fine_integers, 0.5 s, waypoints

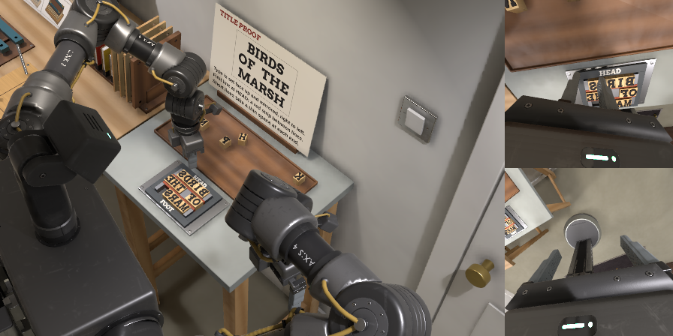R 344 -177 1259, 0 0 -100, 0 -100 0, 110. L 452 381 914, 0 0 -100, -14 -99 0, 33. Camera -18 -676 2347, 33 52 -79, 86 -51 1
34385,-17734,125937,-31397,-5,-27,11000,45185,38137,91426,31292,-2230,-69,3287

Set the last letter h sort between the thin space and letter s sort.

34348,-17750,125934,-31393,21,-19,11000,61431,40193,91123,28975,-12166,-20,3340
